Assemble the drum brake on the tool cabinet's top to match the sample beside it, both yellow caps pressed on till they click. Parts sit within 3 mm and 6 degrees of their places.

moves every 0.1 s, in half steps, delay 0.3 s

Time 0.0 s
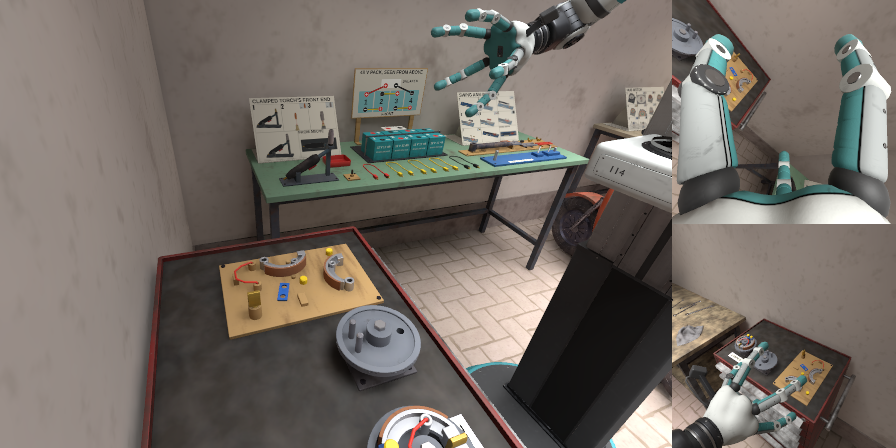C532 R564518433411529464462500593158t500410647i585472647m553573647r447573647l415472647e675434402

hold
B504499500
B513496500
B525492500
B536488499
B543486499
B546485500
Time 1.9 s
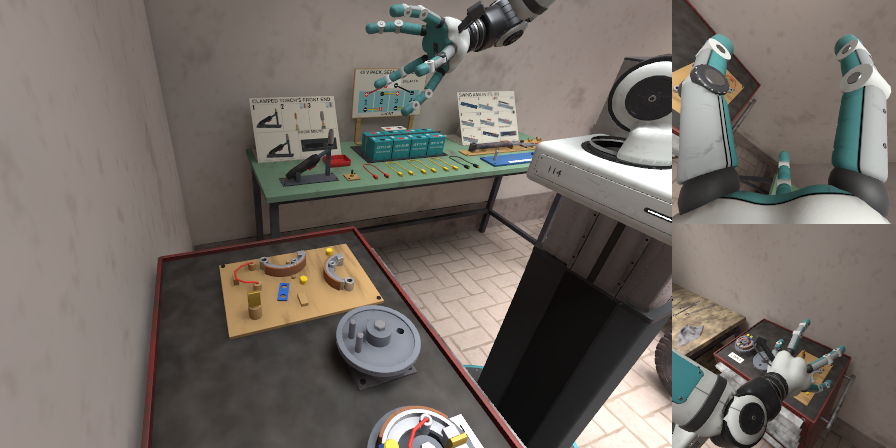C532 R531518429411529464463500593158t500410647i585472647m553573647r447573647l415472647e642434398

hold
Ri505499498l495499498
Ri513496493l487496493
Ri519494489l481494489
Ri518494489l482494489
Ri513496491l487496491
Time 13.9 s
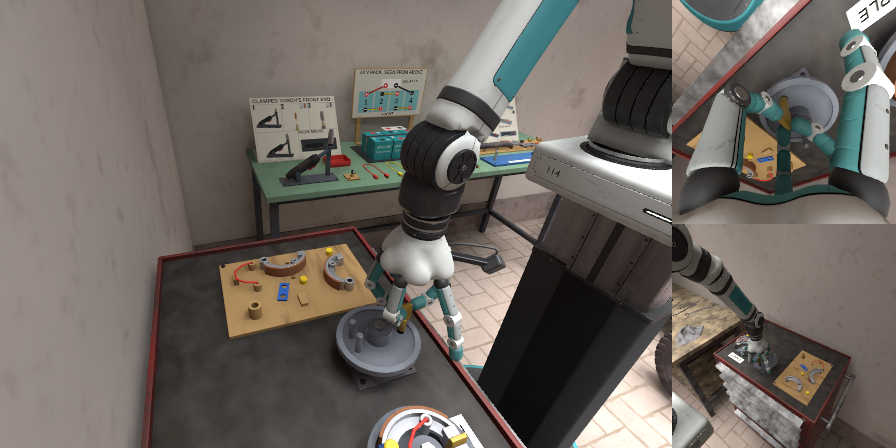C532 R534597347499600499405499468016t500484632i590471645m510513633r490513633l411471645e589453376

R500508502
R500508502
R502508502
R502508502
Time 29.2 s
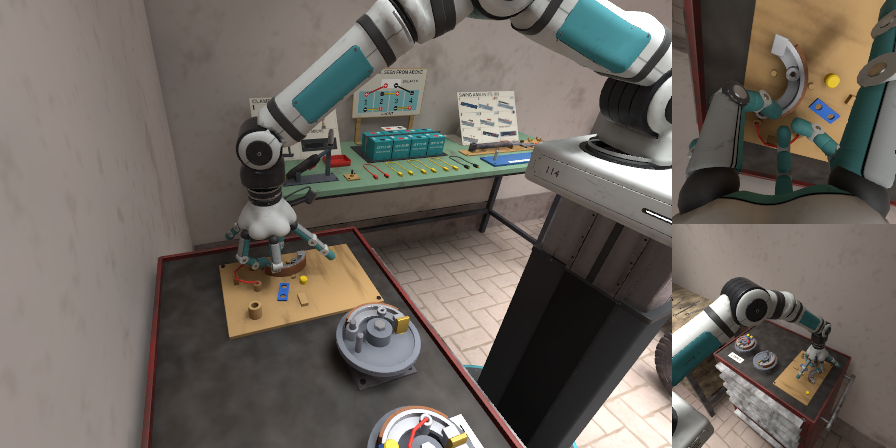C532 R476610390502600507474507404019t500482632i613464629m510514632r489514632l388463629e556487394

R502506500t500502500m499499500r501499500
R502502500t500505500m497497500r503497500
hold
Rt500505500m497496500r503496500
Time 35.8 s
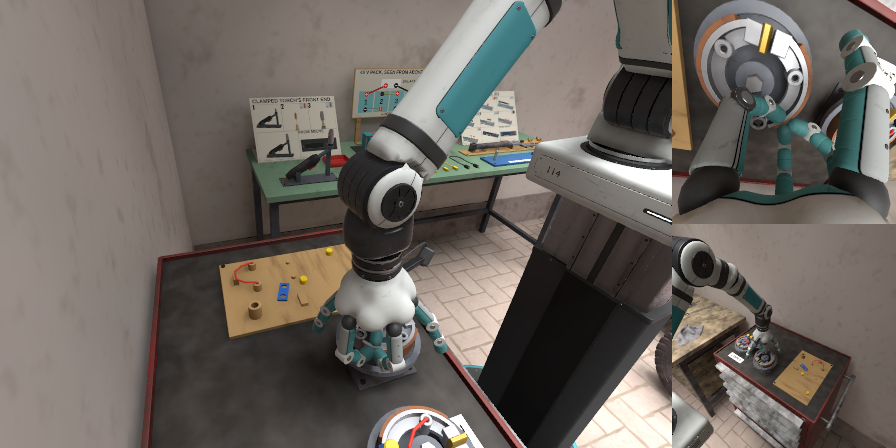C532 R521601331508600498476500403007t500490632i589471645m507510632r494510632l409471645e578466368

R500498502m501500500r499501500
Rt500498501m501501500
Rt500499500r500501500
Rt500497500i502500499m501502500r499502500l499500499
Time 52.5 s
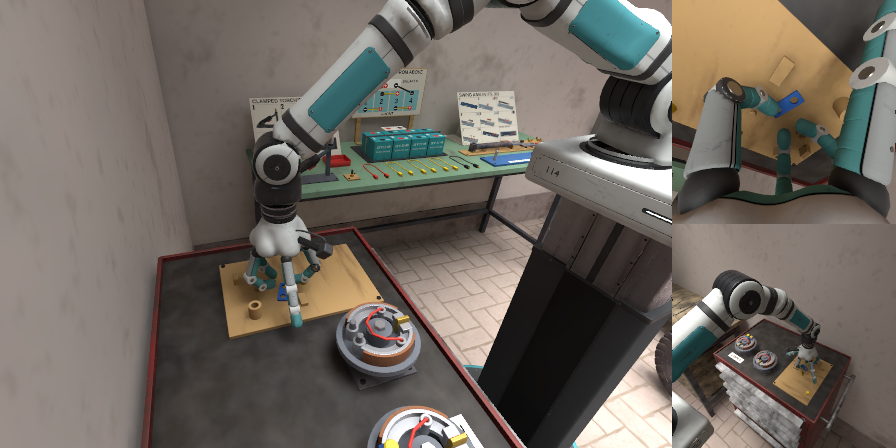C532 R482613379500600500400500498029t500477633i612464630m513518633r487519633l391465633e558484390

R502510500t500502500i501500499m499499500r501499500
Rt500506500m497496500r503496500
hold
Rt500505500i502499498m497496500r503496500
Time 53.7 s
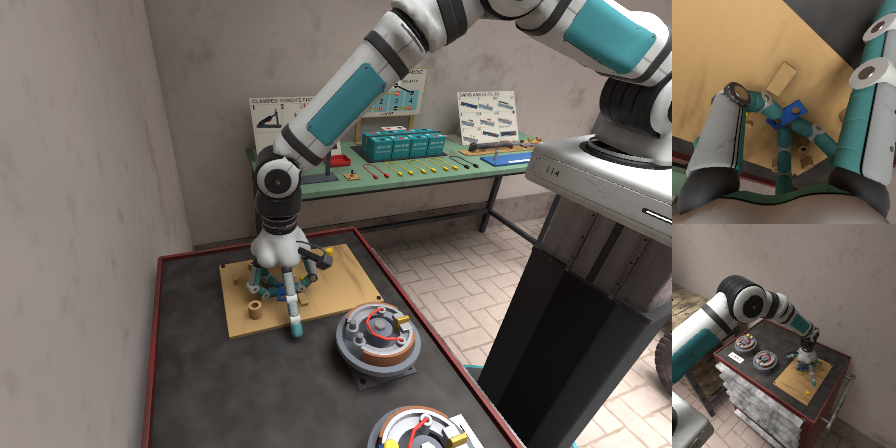C532 R482617378500600500400500498019t500484632i610464632m510515633r490515633l392465633e557486390

Ri494502504l506502505
R502498500
R502490500i495502503
R502482500i495502503l505501503
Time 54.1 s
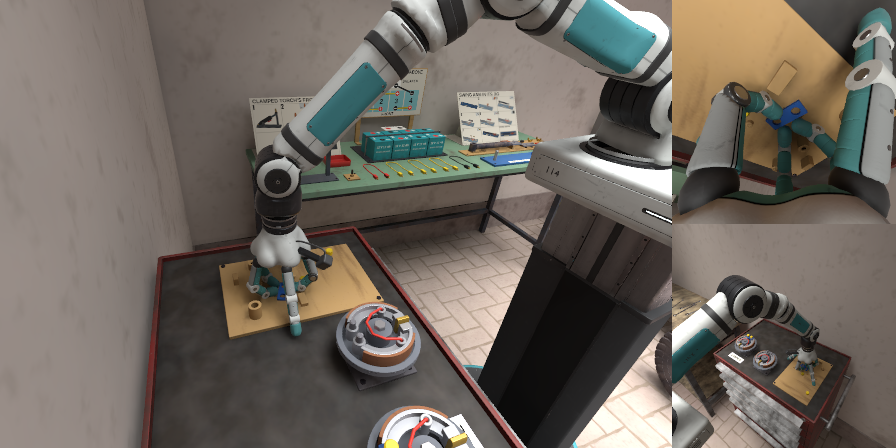C532 R482617379500600500400500498019t500484632i601467639m510515633r490515632l394466636e557486390

R506466496
R514452488498496500500i496501502
R526442472500492500500
R536438460500490500500
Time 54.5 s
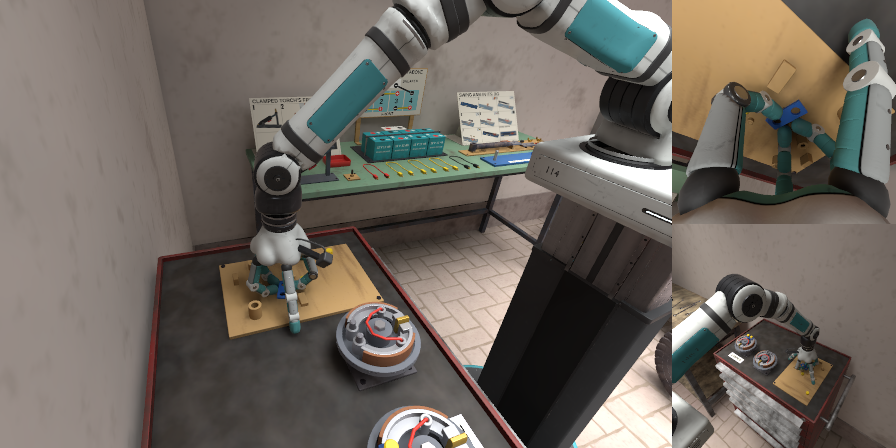C532 R482614378500600500400500498019t500484632i595469643m510515633r490515632l402468641e559483390

R548438446500486500500t500504498i498501501m499495497
R558442434500484500500
R562452428500482500500
R564464426500480498500i498501501r500496498
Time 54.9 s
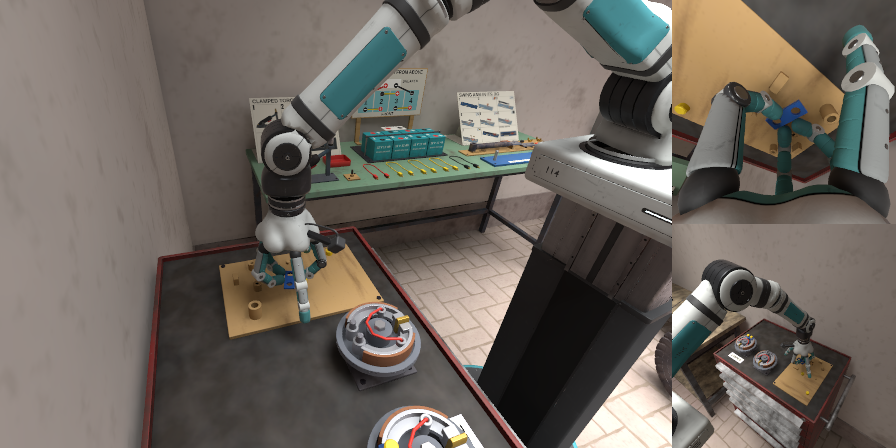C532 R488602371500600500400500492019t500484632i592470644m510515633r490515632l405469643e566472386

R564480426500482498500
R560496430498482498500
R552510442498484498500
R542516454500488500500t500505496m500496499
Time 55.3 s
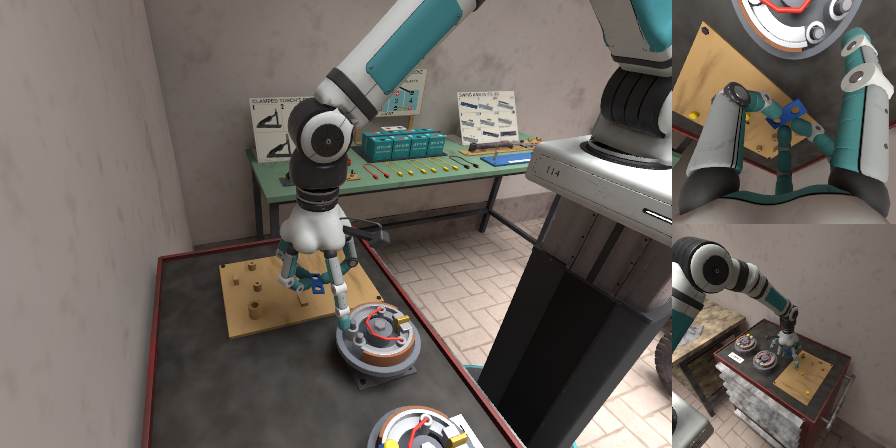C532 R502593355500600500403500478018t500483634i590471645m510514632r490514632l405469643e576463379

R530516468500492500500
R518512482498494500500
R510506494
hold
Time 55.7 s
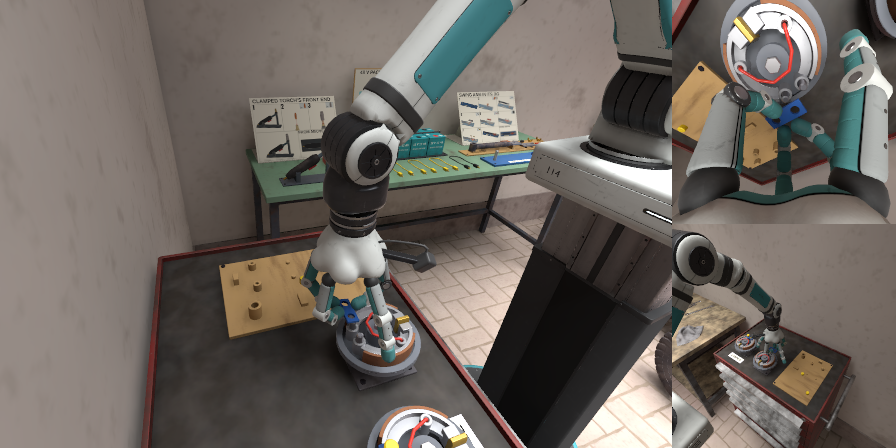C532 R512595343500600501405500468018t500483634i590471645m510514632r490514632l405469643e579462374

hold
hold
Rm501496498r499497499
hold
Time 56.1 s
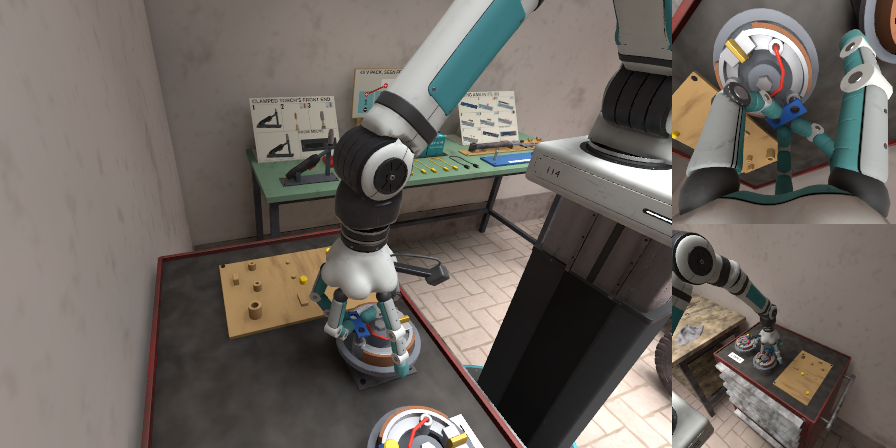C532 R514597341500600500406500466018t500483634i590471645m509514633r490514632l405469643e579462373

R500498504
hold
R500498504
hold
hold
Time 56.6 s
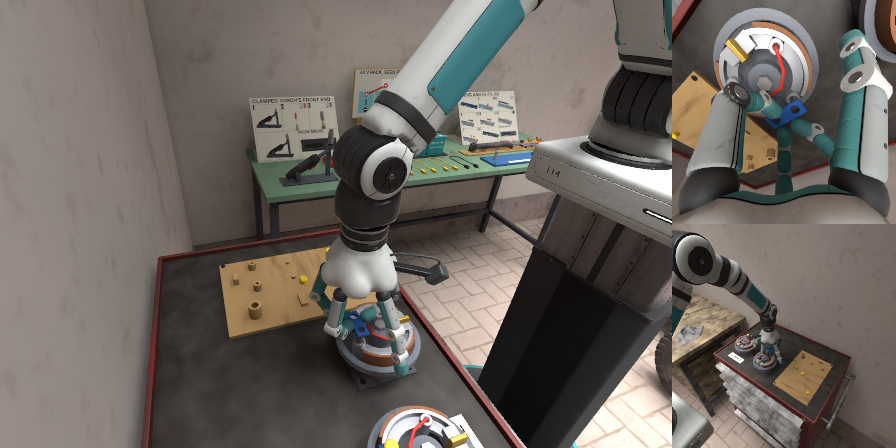C532 R514597341500600500406500466018t500483634i590471645m510514632r490514632l405469643e579462373

Rt500506495m502496498r498497499
R502498502504500496500
R500500502506502490500
R498502500508502486500
R500504500508502486500
R500504502506500492500
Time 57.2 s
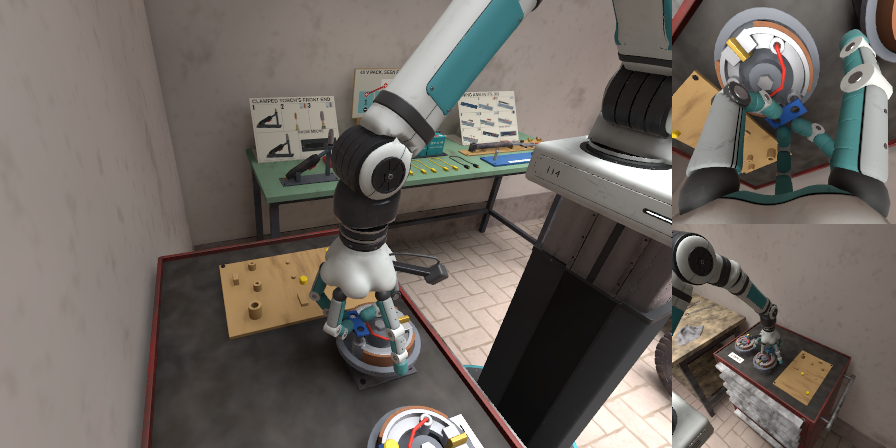C532 R514597341502600502406503466019t500483633i590471645m511514633r489514632l405469643e577464373

R502506504502500496500
R502506502
R502506502
R500508502
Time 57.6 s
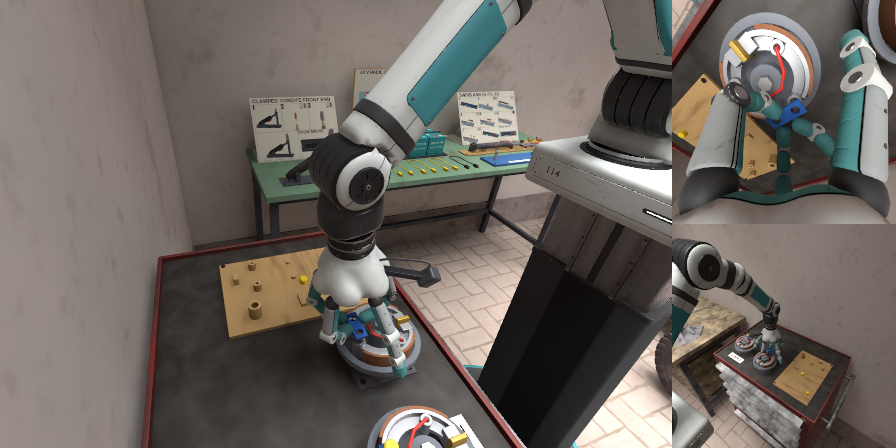C532 R513598341510599507406512467019t500483633i590471645m511514633r489514633l405469643e575467371

R500510502
R500508502
R500504502t500504497m500497499r500498499l496499498
Rt500502499m500499500r500499500l499500499
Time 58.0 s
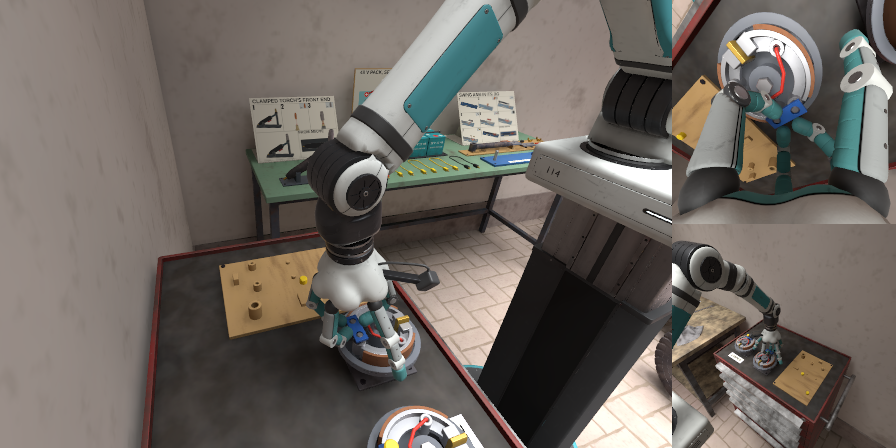C532 R514600341511599506406512467019t500483633i590471645m511514633r489514633l405469643e574469371

Rt500499500m500501500r500501500l501500500
Rm501501500r499501500
Rt500499500l500500501
Rt500498500i503499499m501502500r499502500l497499499
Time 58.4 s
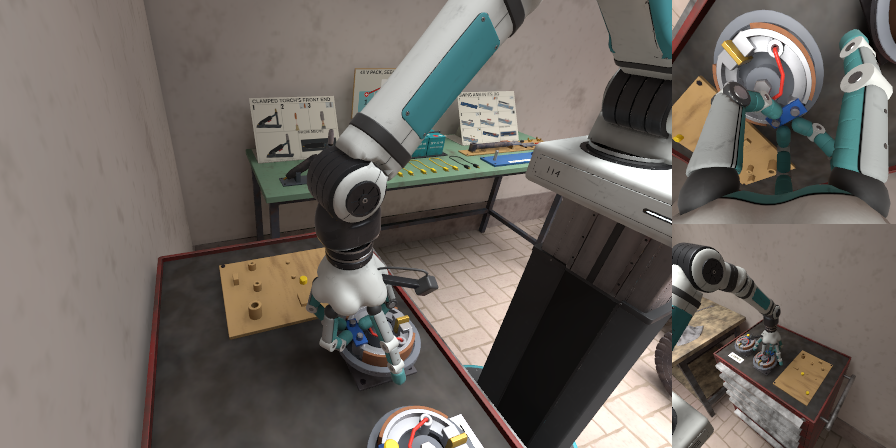C532 R514601341511599506406512467019t500483633i590471645m511514633r489514633l404469643e574469370

Rt500497500i513496493l490497493
Ri516495490l488496492
Ri514495490l490497493
Rt500500499i510496492l490497492
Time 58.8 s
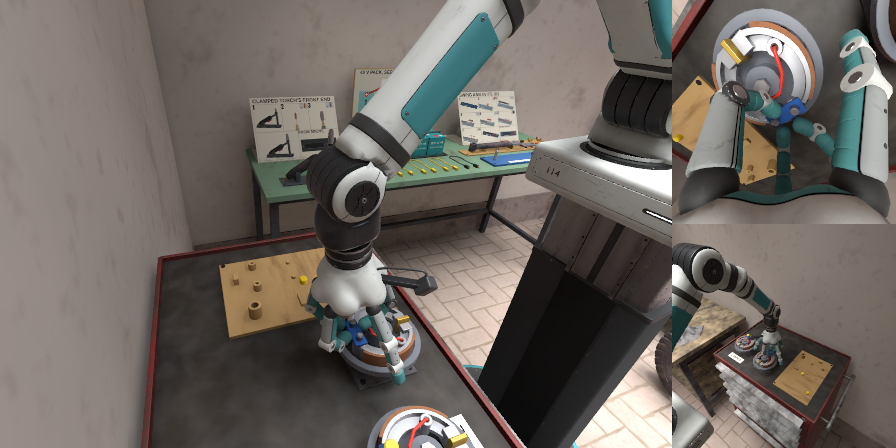C532 R513601341511599506406512467023t500481633i592470644m512515633r488516633l404468642e574469370

Ri508497493
Rl496499496
Ri503499497
Rl498500498
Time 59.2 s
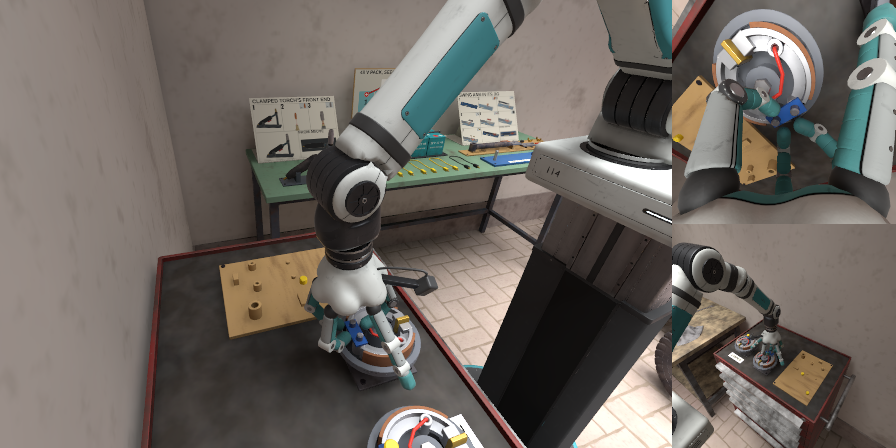C532 R514601341511599506406512467025t500479633i608465633m512516633r488516633l391464632e574469370

R502490504i503499497l496499496
R502482504l496499496
R502476504500502500500
R500476508500506502500
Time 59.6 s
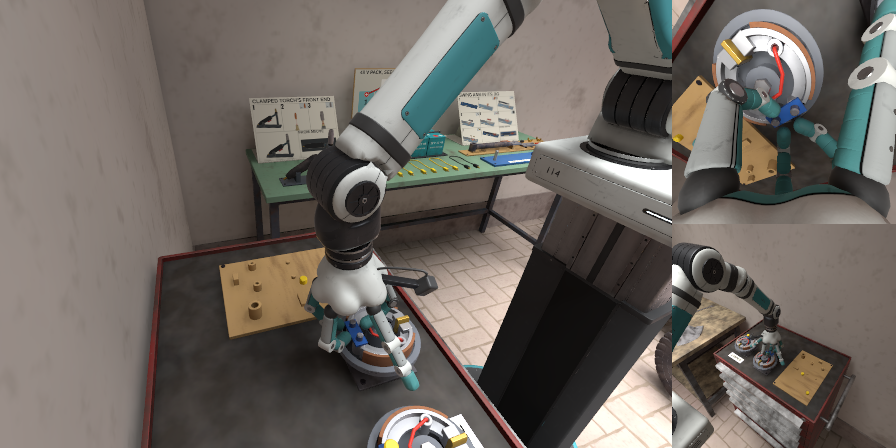C532 R514601341511599506406512467025t500480632i611464631m512516633r488516633l390465632e574469371

R498482522502516502500
R496490538502528502500
R494496556502544504500
R492498574504560508500
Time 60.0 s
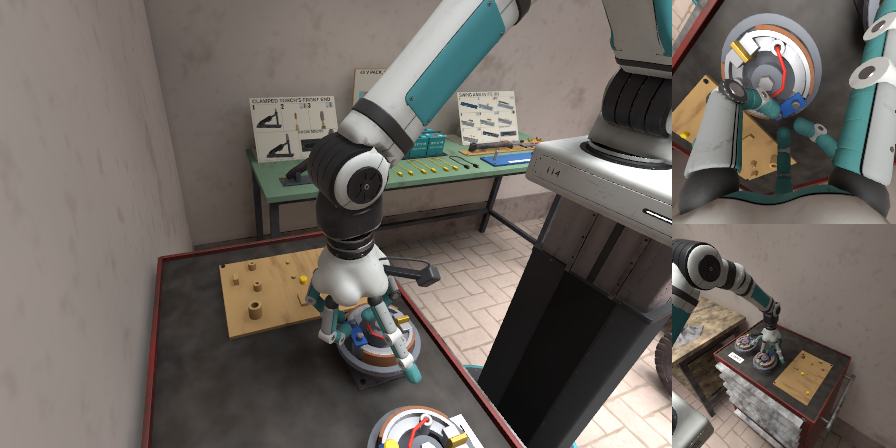C532 R514597342510599506405511471025t500480632i612464630m512516633r488516633l390465632e575466372

R489498592504576508500
R487498606504588508500
R487498614504596508500
R487498616504598508500
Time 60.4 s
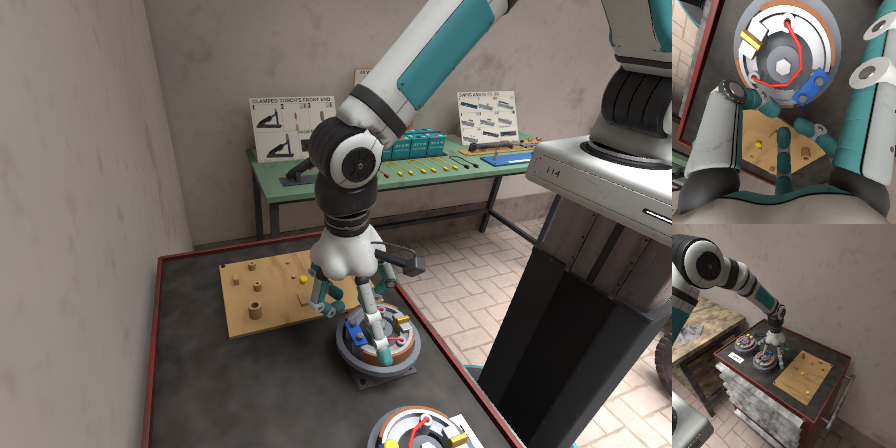C532 R512596355508600505401508508025t500480632i612464630m512516633r488516633l390465632e575463380

R487502618504600508500
R485508616504598508500
R487520608502592506500
R489534598500584506500
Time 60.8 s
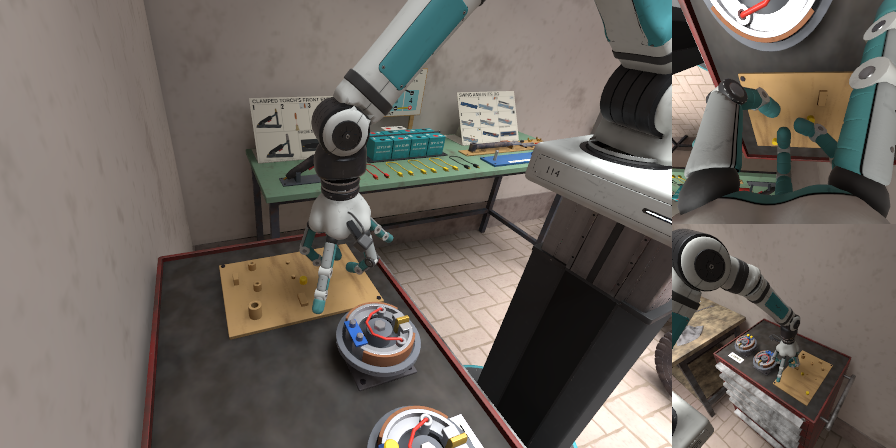C532 R509596380505600502431502573025t500480632i612464630m512516633r488516633l390465632e575460392

R492542582500570506500
R496542564500554504500
R498534542500536502500
R498522526502522502500
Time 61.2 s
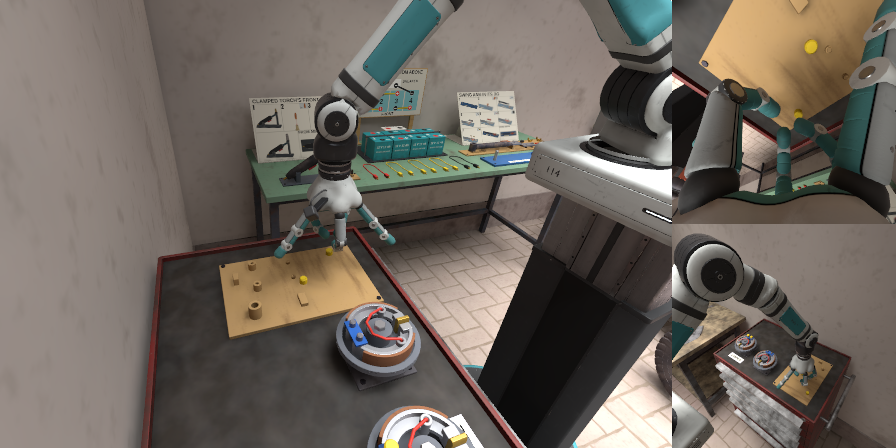C532 R505602402502600500492500600025t500480632i612464630m512516633r488516633l390465632e571463403

R500510512502510502500
hold
R504498500500500500500
R502498500
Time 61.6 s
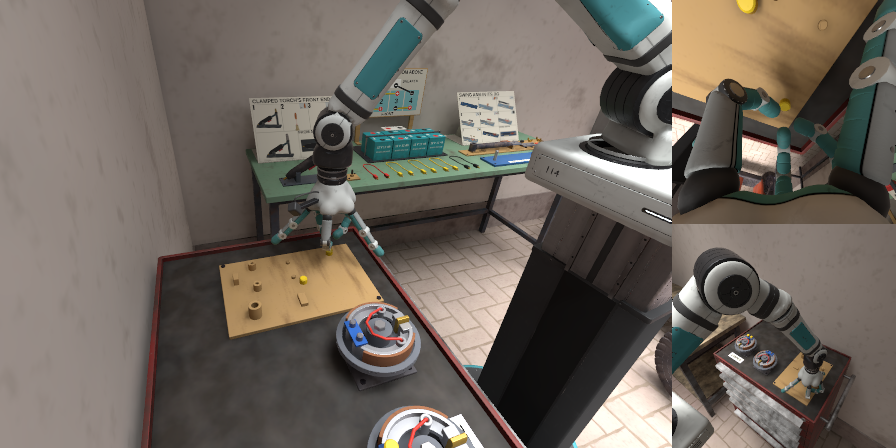C532 R504609411501600500517500599025t500480632i612464630m512516633r488516633l390465632e568467407

hold
R502502498
R504506498
R504514498
R504520498
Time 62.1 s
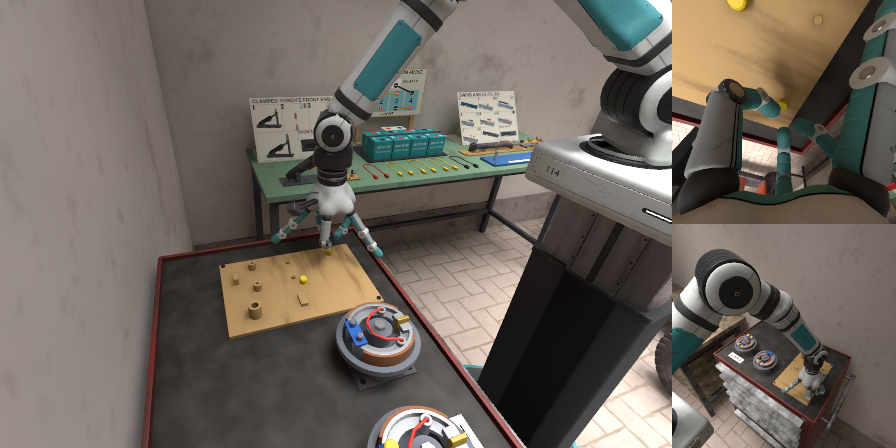C532 R504609411500600500517500598025t500480632i612464630m512516633r488516633l390465632e568467407

R502524500
R502522500
R504516500
R502508500t500501500i501500499m499499500r501499500l497499497
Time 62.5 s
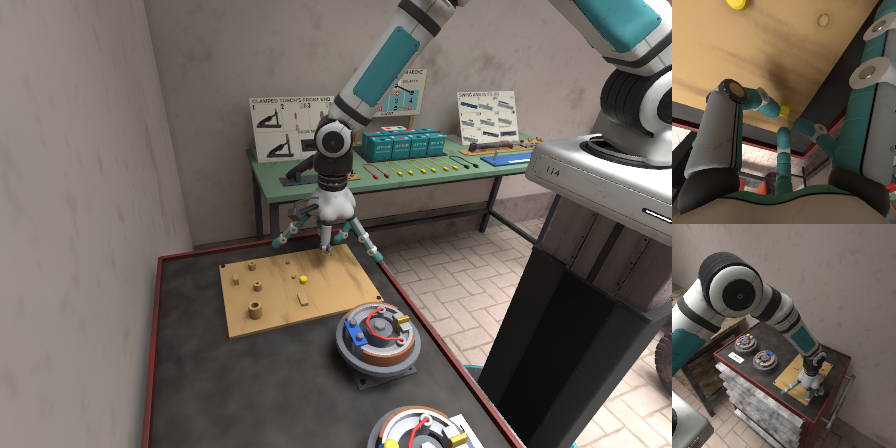C532 R505613410501600500517500599025t500480632i612464630m512516633r488516633l390465632e566470406

R502502502t500505500m497496500r503496500
hold
R502498500t500505500m497496500r503496500
Rt500505500m497496500r503496500
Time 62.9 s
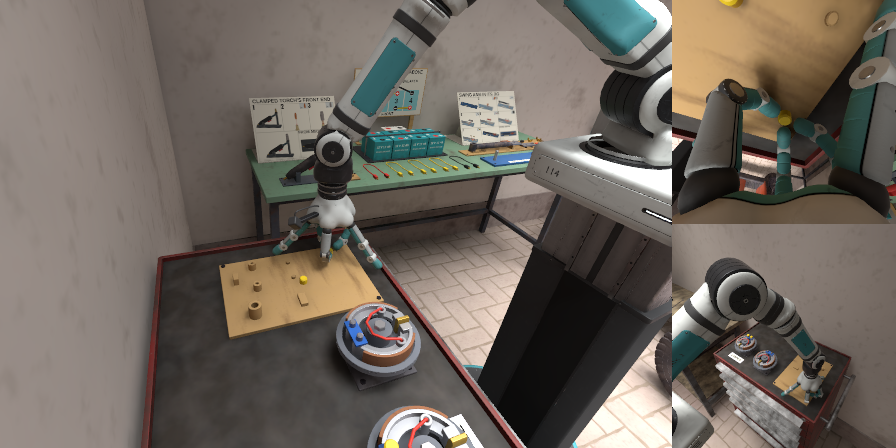C532 R505616410501600500517500599024t500480632i611464631m512516633r488516633l390465632e565471407

Rt500505500m497496500r503496500
Rt500500499m499499499r501499499
Rt500502497i501500499m498497497r502498497l498499498
Rt500505495i499500501m497495495r503496495l501500501
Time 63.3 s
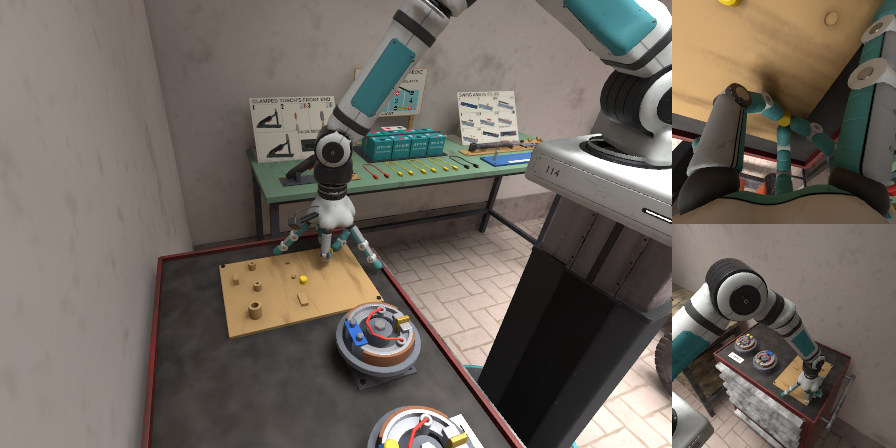C532 R505616410500600500517500599013t500486633i611464631m509512634r491512633l390464632e565471407

Rt500507495i495501504m496494495r504495496l504501504
Ri494502505r503496497l506502505
Ri493502505l507502505
Ri494502505l506502505
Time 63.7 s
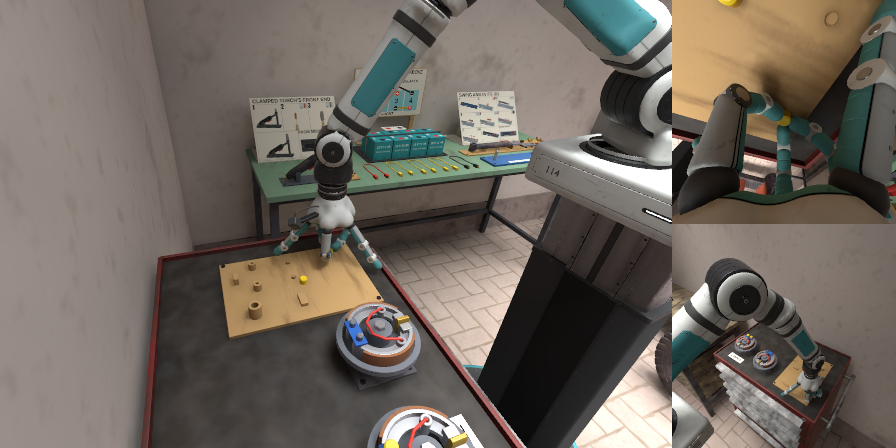C532 R505616410500600500517500599011t500486632i609465633m508511633r492511632l391465633e565471406

Ri494502504l506502504
Ri494502504l506502504
hold
R504490500i494502504l504501502
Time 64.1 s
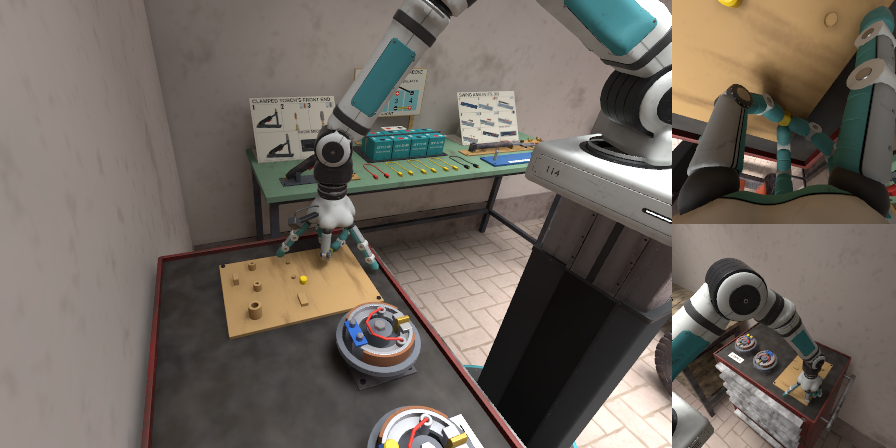C532 R505616410500600500517500599011t500487632i603466637m508511632r492511632l398467638e565471407

R504478498
R504460490500498500500i494502503l503501502
R506448476500496500500l504501502
R508438456500494500500i497501502
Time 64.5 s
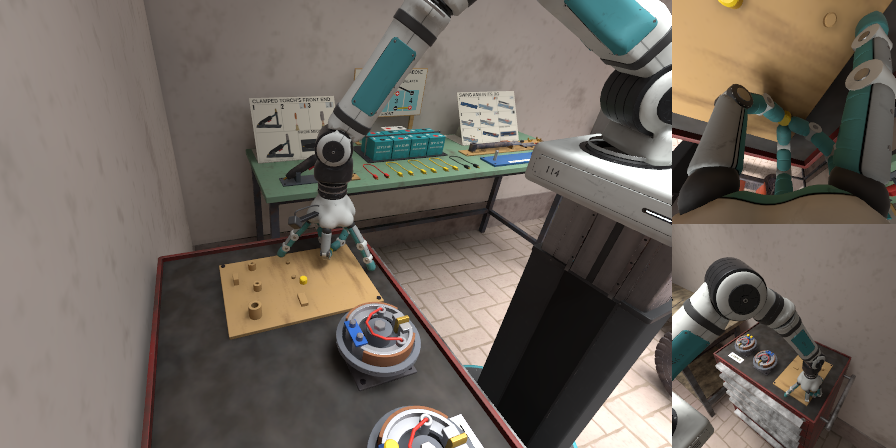C532 R505615410500600500517500599011t500487632i599468641m508511633r492510632l404469642e566470406

R510438436500490500500i495502502l502501501
R515442412500486500500l502501501
R519452394500482498500i498501501
R521468382500480498500i499500500
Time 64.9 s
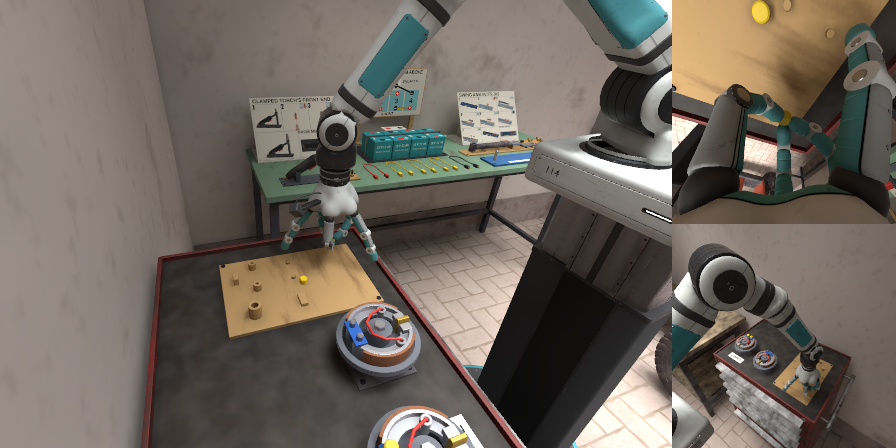C532 R506603403500600500514500599011t500487632i594469643m508511633r492510632l408470644e572461401

R521484376498480500500
R521494374498480500500
R521498376498478500500
R521498382498480500500
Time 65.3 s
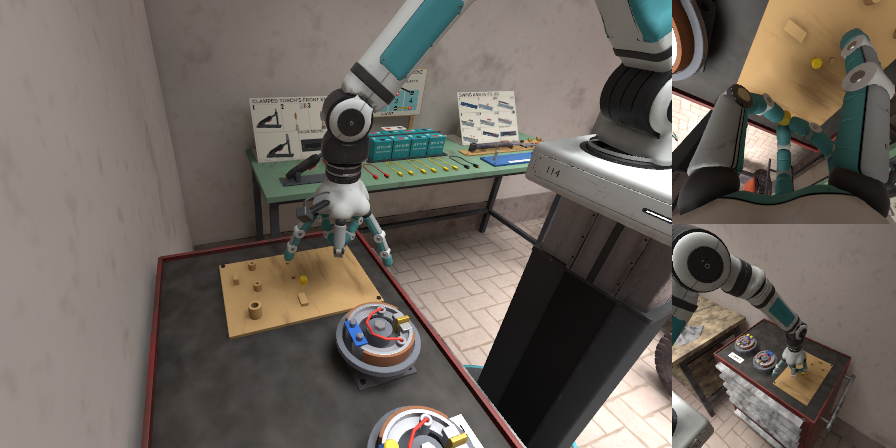C532 R509595379500600501500499600011t500487632i590471645m508511633r492510632l410471645e578457390

R519498390498482500500
R515500408498484500500
R512504430498488500500
R508506454498492500500
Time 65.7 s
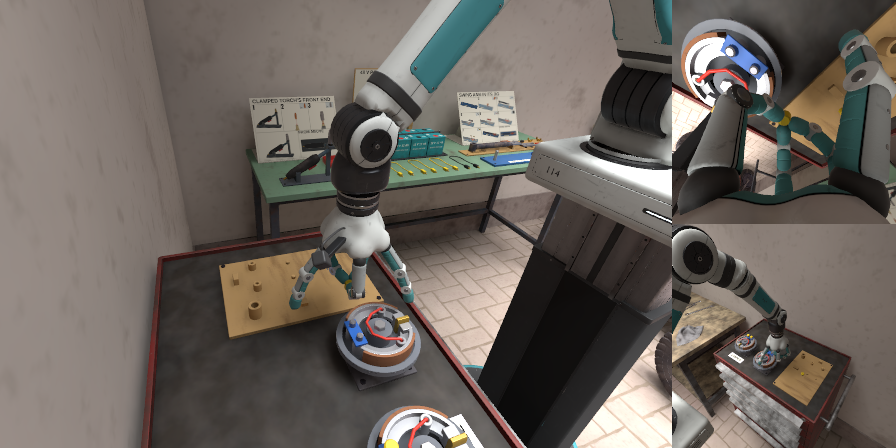C532 R514595352500600501485499599011t500487632i589471645m508511633r492510632l410471645e580459377

R506506472
R504502490500498500500
hold
R502498502498500500500
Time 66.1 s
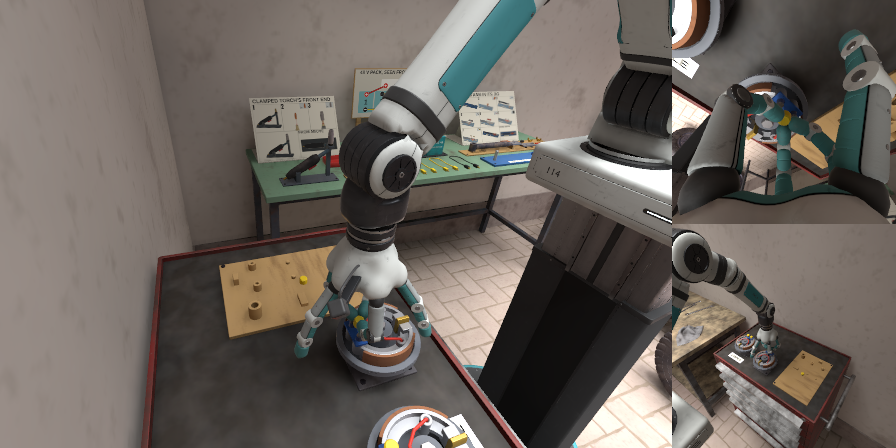C532 R516596338500600500476500597011t500487632i589471645m508511633r492510632l410471645e580462372

hold
hold
R500498504t500507496i501500500m496493494r504495496
Rt500511492m494490491r506492493
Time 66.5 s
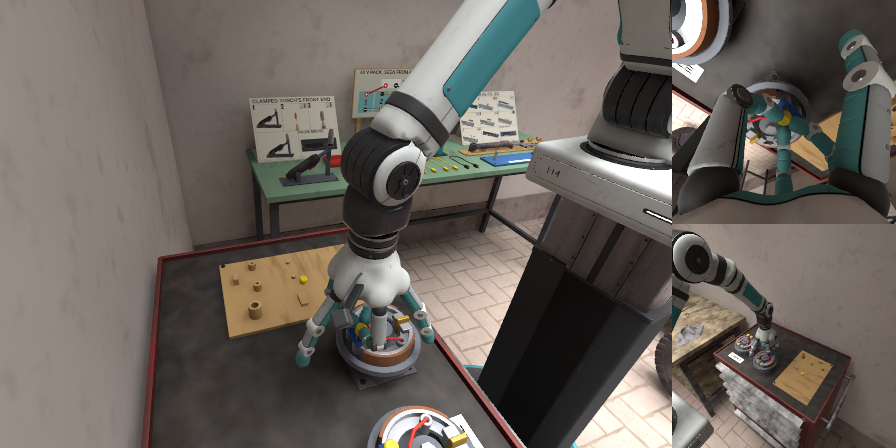C532 R516596337500600500476500597011t500487632i589471645m508511633r492510632l410471645e580462371

R500500504500498498500t500511491m493489490
Rt500512491m493488490r507491492
R500502504i499500500
R500504504l501500500
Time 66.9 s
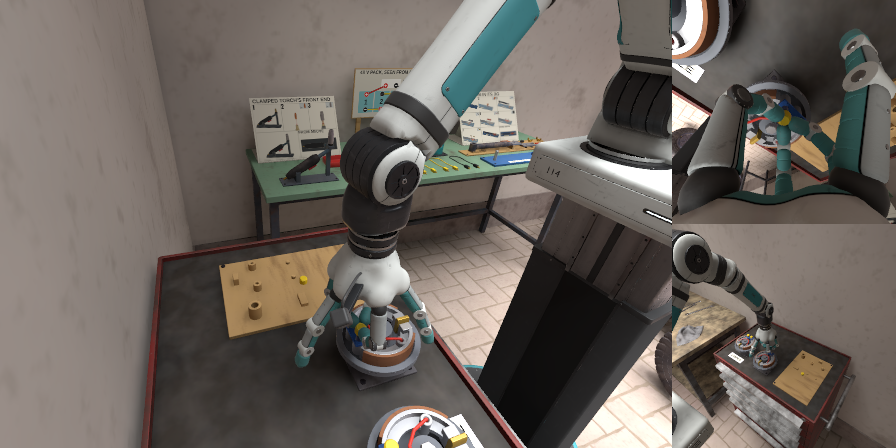C532 R516596337500600500476500597011t500487632i590471645m508511633r492510632l410471645e580462371

R500506502
R500506502
R502506502
R502508504
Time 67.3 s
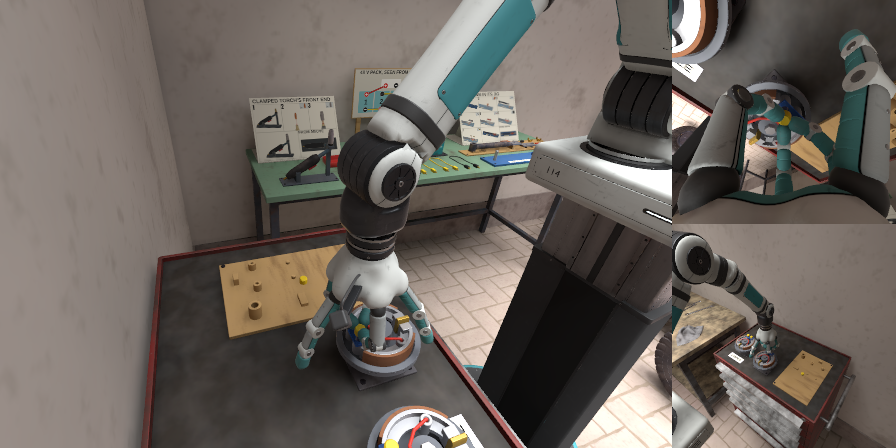C532 R516597337501600500475500597011t500487632i589471645m508511633r492511632l410471645e579463371

R502510504
R500512504
R500510502
R500512502
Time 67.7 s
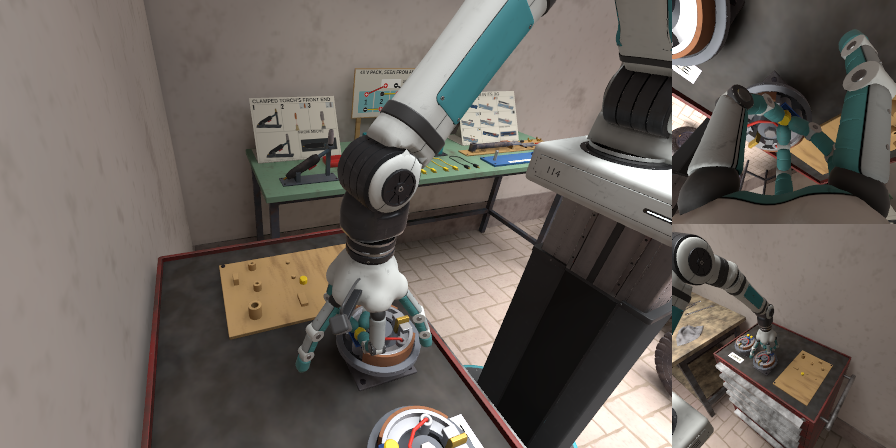C532 R516599337501600500475500597010t500487632i589471645m508511633r492510632l411471645e578464371

R500512502
R500514502
Rm493489491r508490491
R500512502
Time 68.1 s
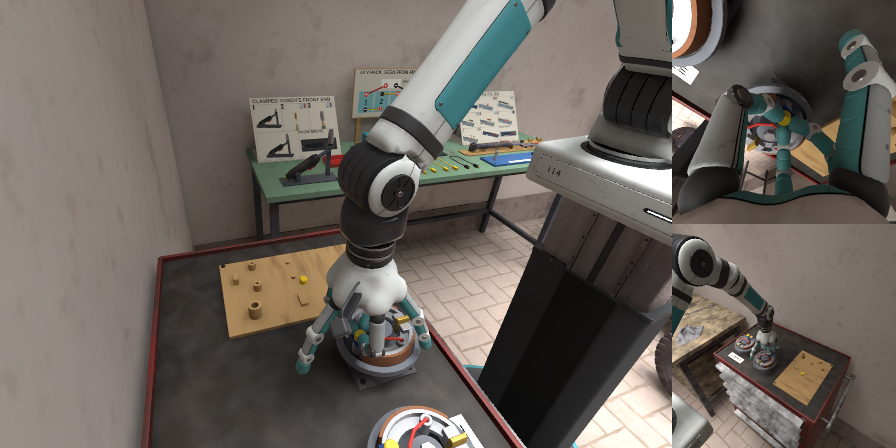C532 R516600337501600500475500597011t500487631i589471645m508511633r492511632l411471645e578464370

R500508502
R500502504
R500498504
R500494502
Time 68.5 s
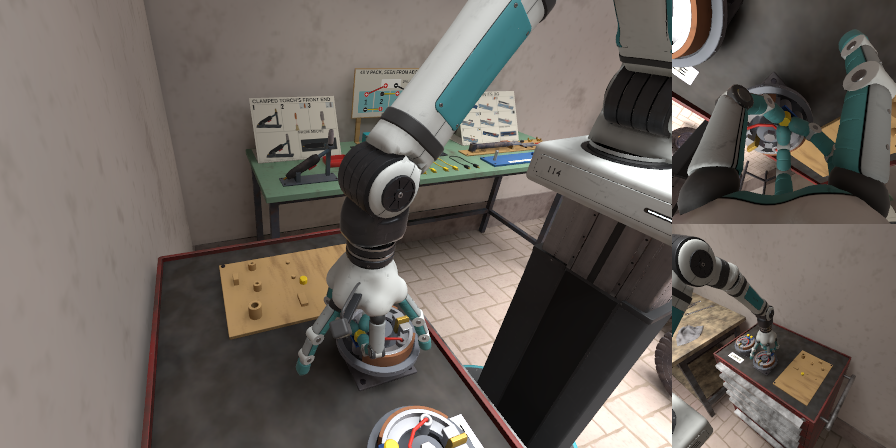C532 R516600337501600500475500597011t500488631i589471645m508512633r492511632l411471645e578464370

hold
R500494502
hold
hold
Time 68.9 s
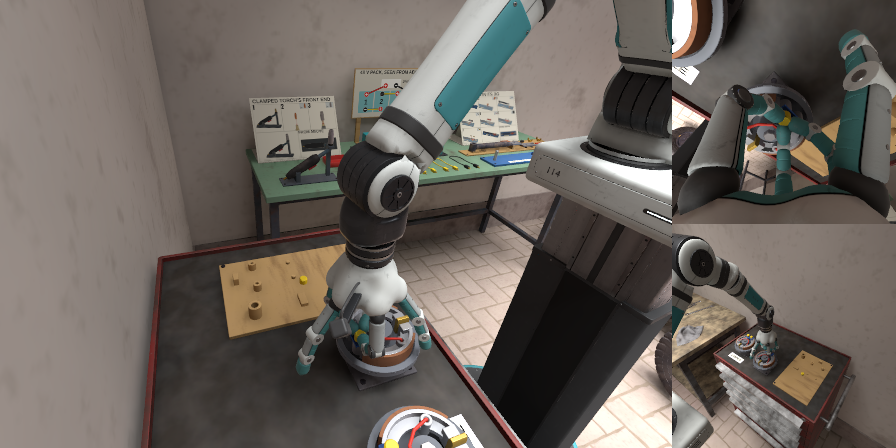C532 R516600337501600500475500597011t500488632i589471645m507512633r492511633l411471645e578464371

Rt500509493m495491493r506492493
Rt500503498m498497498r502497498
Rt500499500m500501500r500501500
hold
Rt500499500m501501500r499501500
Rt500498500r499501499
Rt500496500i502500499m503502500r498502499l498500499
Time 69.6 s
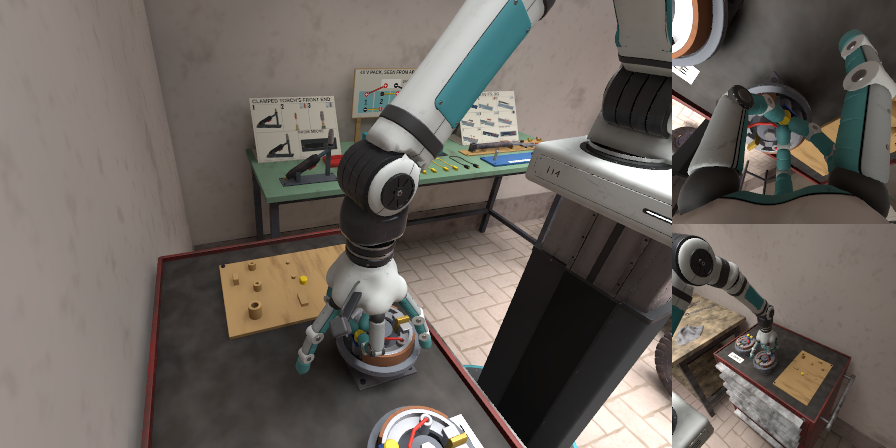C532 R516599337501600500475500597012t500487632i589471645m507513634r491511633l411471645e578464371

R502498504t500495500i509497496m503503499r498504499l491497495
Ri513496493r498503500l485495491
Ri516495490r499502500l484495490
Ri513496491m501500500l486496490
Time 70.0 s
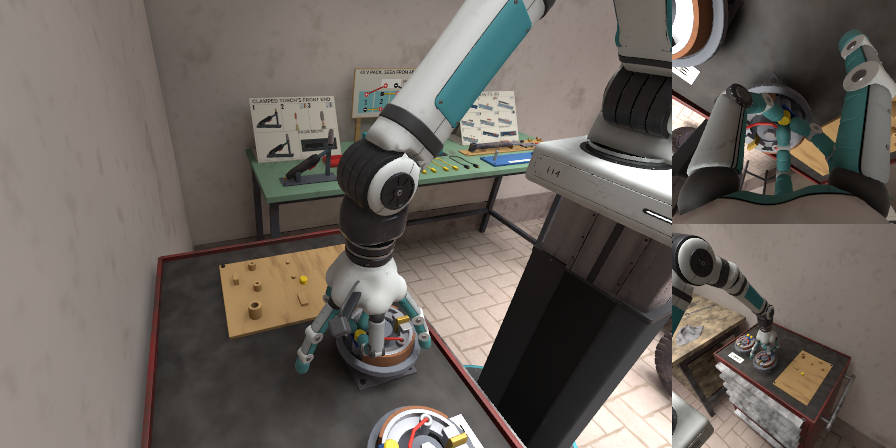C532 R516599337501600500475500597017t500484632i590471644m509514633r490513633l410471645e578464371

Ri511497492l491497493
Ri506498494l494498495
Ri503499497
Ri503499497
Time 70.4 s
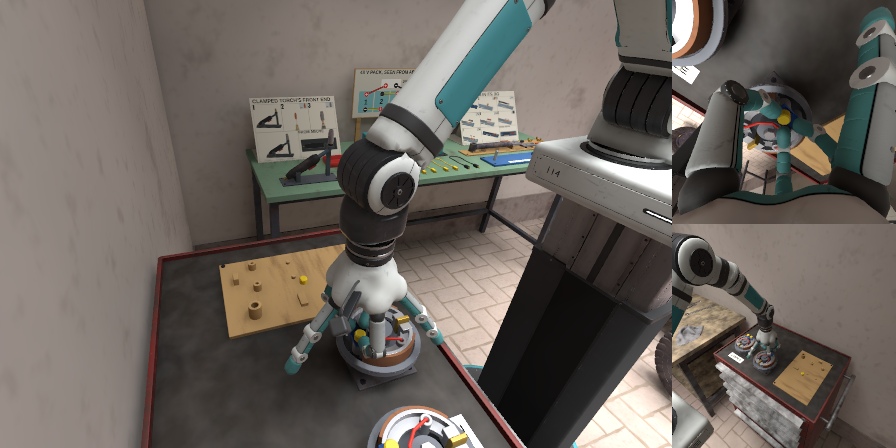C532 R516599337501600500475500597022t500481632i608465634m511516633r488515633l392465633e578464371

R502492502
R502484502
R500478504l500500499
R498476508500502500500t500499501m500501500
